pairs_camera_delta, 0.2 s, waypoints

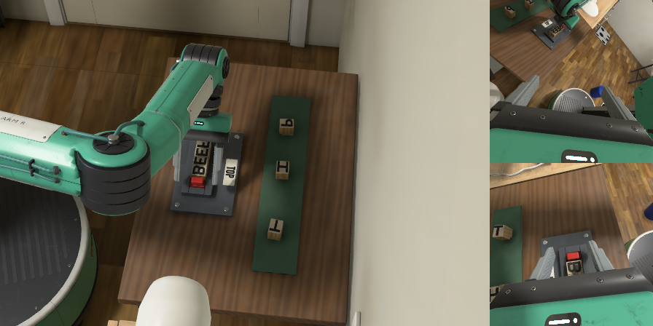R -89 24 1515, -8 96 28, -99 -10 5, 60. L -200 -379 1552, 0 99 11, -87 6 -49, 110. Base. Camera 1340, 1 -54 -84

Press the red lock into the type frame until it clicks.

R: position x=-7 y=-34 z=-23 rotation rx=+0.0 ry=-0.1 rz=+0.0 grip=+10 | L: position x=+0 y=+0 z=+0 | base forward=+0 left=+0 turn_left=+0.0
